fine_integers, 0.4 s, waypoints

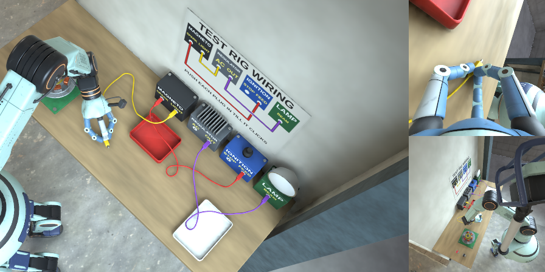R 296 250 17, 26 -66 -71, -69 -64 34, 2, tips 0 -13 143, 2 1 136, -10 8 143. Base. Camera 361 -276 1476, 16 34 -92, 99 -4 16
29565,25001,1725,23232,-8339,6697,234,0,-1305,14315,179,85,13642,-967,788,14283,0,0,0

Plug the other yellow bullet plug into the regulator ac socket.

29548,25015,2020,23242,-8339,6682,1290,0,986,12828,-1115,-516,12865,1557,-1432,11797,4,4,0
